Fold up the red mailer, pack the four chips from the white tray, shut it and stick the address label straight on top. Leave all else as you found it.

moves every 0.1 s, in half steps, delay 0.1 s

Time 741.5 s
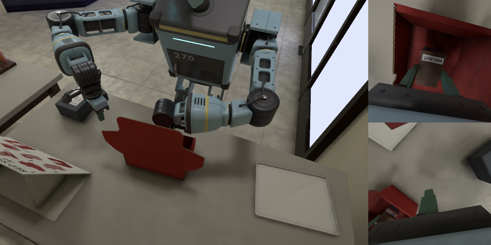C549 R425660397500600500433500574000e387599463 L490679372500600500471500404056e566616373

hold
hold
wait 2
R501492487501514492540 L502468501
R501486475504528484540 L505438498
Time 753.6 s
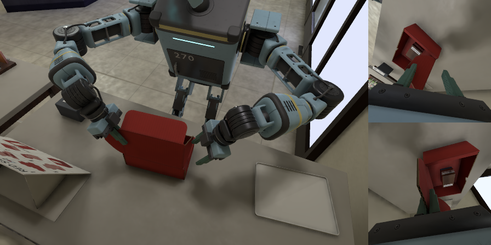C549 R456650362551585484528502596003e400603442 L516648350453587512514521403064e612608376

L456494502482532508500
L457492500481532510500
L464492499483532511500
L469494497484530509500
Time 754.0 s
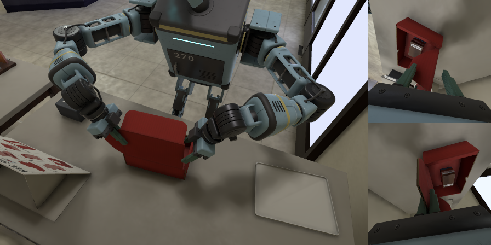C549 R456650362551585484528501596003e400603442 L507646350450586513489508401064e605609374

L475494492486524508500
L478494489490518505500
L488494491495508502500
hold
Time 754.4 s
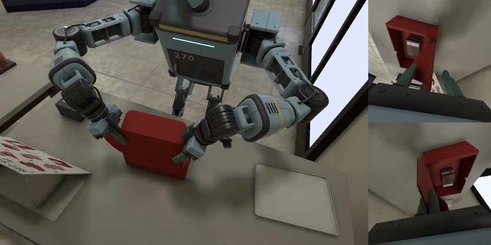C549 R456650362551585484528501596003e400603441 L502645349449585513473499404064e599610372

hold
L500500500499500502460
L500500500499500502460
L501500498500500500460
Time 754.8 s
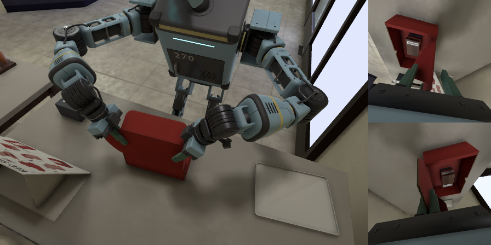C549 R456650362551585484529501596003e400603441 L502645349449585513472498404051e599610372

L501500498500498500463
hold
hold
hold
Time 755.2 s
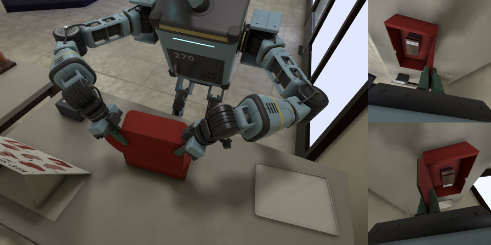C549 R457650362551585484528501596003e400603442 L502645349448585513473498404007e599610372

hold
hold
hold
R499498502500500500527
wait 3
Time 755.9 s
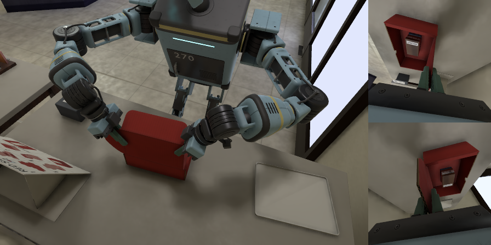C549 R456650362551585484528502596018e400603442 L502645349449585513473498404006e599610372

hold
hold
R488500504504506500536
R467498508511518500500
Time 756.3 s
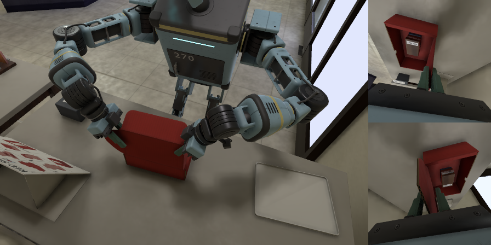C549 R456650362551585484528501596031e400603442 L502645349448585513473498404006e599610372

R452496513516528498500
R451496515516532498500
R456496513518532498500
R457494511518534498500
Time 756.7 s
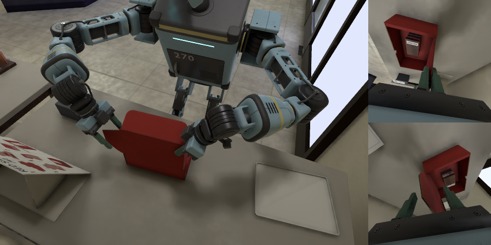C549 R447650365549586483547490588066e397602446 L502645349448585513473498404006e599610372

R456496513519534496500
R456496515519534496500
R458496514518534498500
R459496512518532498500
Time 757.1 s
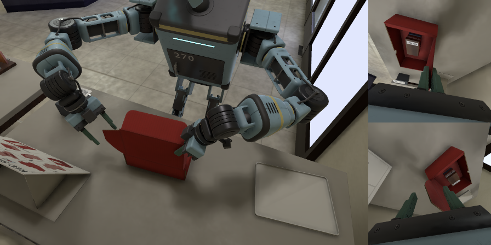C549 R437648368546587483567478571066e394600450 L502645349448585513473498404006e599610372

R457496511518532498500
R456496513519534496500
R458498507520534497500e496486511
R461500496520534499500
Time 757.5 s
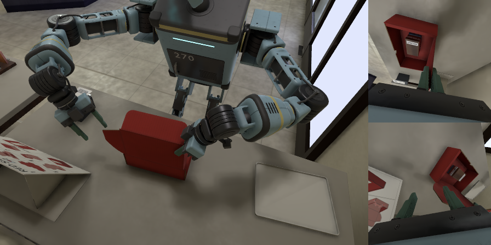C549 R428648370544588484582468548066e391599454 L502645349448585513473498404006e599610372

R472500478518534498500
R485506466518534498500
R495506468513526499500
R498504482
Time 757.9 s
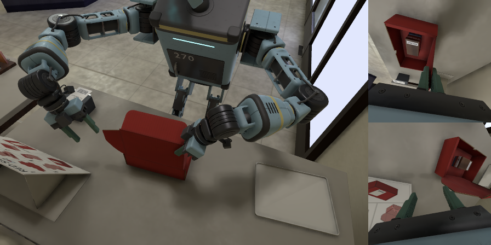C549 R423648365542590486590461522066e394597450 L502645349448585513473498404006e599610372

R500500496502502501500
R500500500
hold
hold
R509500504
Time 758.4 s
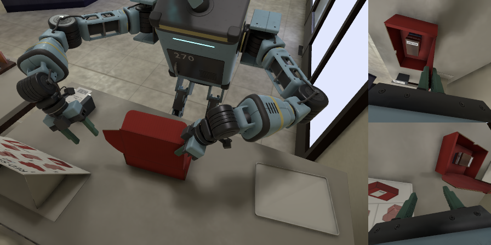C549 R423649364541590486590461519066e395597448 L502645349448585513473498404006e599610372

R519500505498500499500
R522500509
R518500509
R515500510
